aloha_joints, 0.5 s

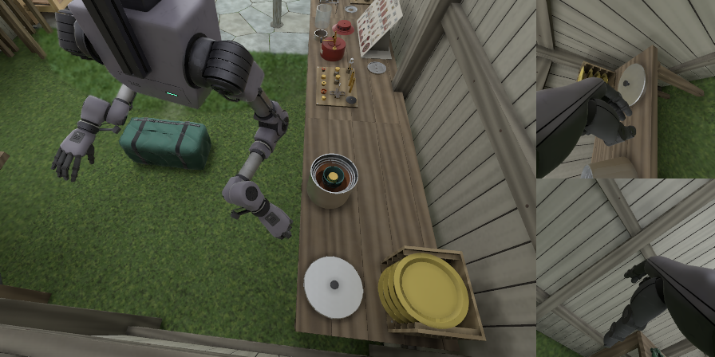R joints -55 14 138 -24 -18 16, 284 -303 1094, 52 -19 -83, 84 26 47, 96, tips 15 -12 123, 26 105 124, 5 106 125, -16 106 122, -40 102 103. L joints -31 10 121 -33 -91 53, 204 428 982, -36 21 -91, -56 -83 3, 18, tips 15 -30 124, 22 -63 125, 5 -63 125, -11 -40 66, -27 -38 60. Torso joints 642. Base. Camera 514 510 1867, -47 -19 -86, -35 94 -2
[-0.537, 0.180, 2.106, -0.583, -1.581, 0.921, 0.19, 0.015, -0.030, 0.124, 0.022, -0.063, 0.125, 0.005, -0.063, 0.125, -0.011, -0.040, 0.066, -0.027, -0.038, 0.060, -0.958, 0.251, 2.414, -0.421, -0.316, 0.284, 1.00, 0.015, -0.012, 0.123, 0.026, 0.105, 0.124, 0.005, 0.106, 0.125, -0.016, 0.106, 0.122, -0.040, 0.102, 0.103, 0.642, 0.000, 0.000, 0.000]

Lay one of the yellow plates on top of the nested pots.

[-0.593, 0.451, 1.947, -0.415, -1.424, 0.216, 0.19, 0.015, -0.031, 0.125, 0.022, -0.064, 0.125, 0.005, -0.063, 0.125, -0.011, -0.040, 0.066, -0.027, -0.038, 0.060, -0.957, 0.248, 2.414, -0.417, -0.317, 0.277, 1.00, 0.015, -0.012, 0.123, 0.026, 0.105, 0.124, 0.005, 0.106, 0.125, -0.016, 0.106, 0.122, -0.040, 0.102, 0.103, 0.642, 0.000, 0.000, 0.000]
